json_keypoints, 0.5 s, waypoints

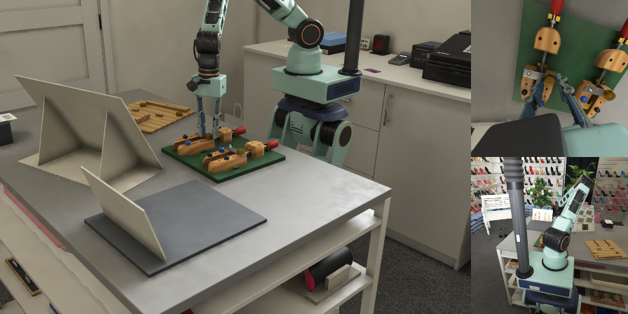R 528 47 73, 0 -2 -100, -48 88 -2, 33. Base. Camera 1462 1218 638, -61 -68 -40, -75 66 1
{"arm": {"points": [528.0, 49.5, 192.9, 541.0, 24.4, 73.3, 515.8, 70.5, 72.5]}, "base": [0.0, 0.0, 0.000]}

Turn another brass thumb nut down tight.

{"arm": {"points": [527.9, 49.5, 193.0, 536.0, 33.2, 73.3, 520.5, 61.8, 72.8]}, "base": [0.0, -0.1, 0.000]}
